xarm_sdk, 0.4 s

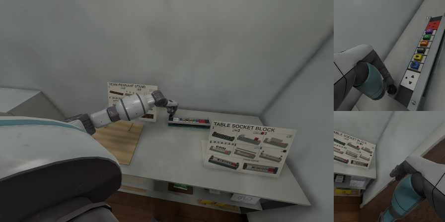R 152 -500 587, 0 0 -100, 100 0 0, 119, tips 21 -14 152, 30 130 154, 6 130 154. L 684 372 68, 3 1 -100, -98 18 -3, 0, tips 13 -62 144, 26 -61 151, 9 -56 79. Base. Head 34 44. Camera 125 44 730, 59 40 -70, 56 -83 0
right.set_servo_cartesian([152.3, -500.4, 587.4, -179.8, 0.0, 90.0])
right.set_gripper_position(850)
right.move_thumb(21.3, -13.7, 151.9)
right.move_index(29.9, 129.7, 153.6)
right.move_middle(5.8, 130.3, 154.5)
left.set_servo_cartesian([683.7, 372.1, 67.8, -178.2, 0.7, -100.4])
left.set_gripper_position(0)
left.move_thumb(12.5, -61.8, 144.1)
left.move_index(26.0, -61.4, 150.5)
left.move_middle(9.0, -56.2, 78.6)
base.move(0.0, 0.0, 0.0)
head.move(34.3, 44.2)

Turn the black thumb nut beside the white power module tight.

right.set_servo_cartesian([150.8, -498.5, 588.3, -179.9, 0.1, 90.0])
right.move_thumb(21.2, -13.5, 151.9)
right.move_index(30.0, 129.5, 153.6)
right.move_middle(5.7, 130.2, 154.5)
left.set_servo_cartesian([682.0, 380.3, 68.0, -178.9, 0.6, -100.6])
left.set_gripper_position(107)
left.move_thumb(14.7, -31.6, 151.1)
left.move_index(24.7, -85.4, 156.2)
left.move_middle(8.0, -54.0, 91.4)
base.move(-0.2, 0.4, 0.1)
